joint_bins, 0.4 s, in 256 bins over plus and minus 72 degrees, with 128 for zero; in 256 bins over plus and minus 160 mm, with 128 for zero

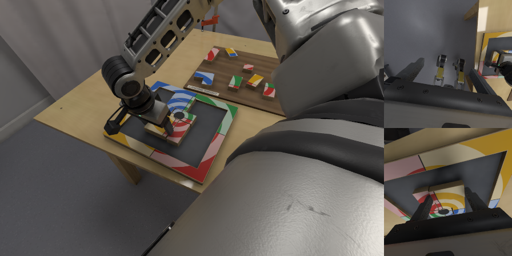R joints -65 146 44 118 87 -67 152, 387 -208 805, 8 -25 -96, 95 30 1, 78. L joints 127 33 -99 100 -57 96 -113, 388 112 1068, 0 0 -100, 0 -100 0, 110. Torso joints 325. Base. Head -46 52. Camera 93 -54 1191, 43 -45 -78, -72 -70 0

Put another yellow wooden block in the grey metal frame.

128 128 128 128 128 128 128 210 128 128 128 128 128 128 128 255 128 128 128 128 128 128
